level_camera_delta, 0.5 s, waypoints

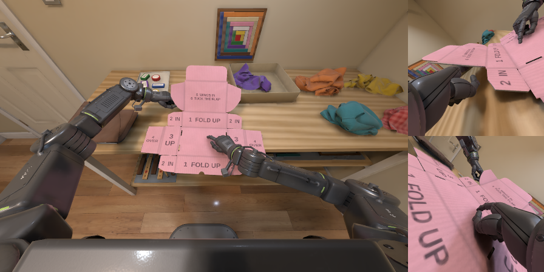R 54 504 328, -22 91 36, -46 -42 78, 0, tips 27 66 78, 24 97 99, 4 34 54, -8 32 49, -19 31 46. L -154 446 516, 35 93 10, -90 36 -26, 0, tips 27 -66 79, 21 -119 84, 5 -34 54, -8 -32 50, -19 -32 46. Base. Head 0 52. Camera 1293, 0 79 61, 100 0 0

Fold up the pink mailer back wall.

R500506499498499498500t500497504i501482506m500499500r500500500l500500500 L492443440497538529501t500500500i503494493m500500500r500501501l500500500 B500500500
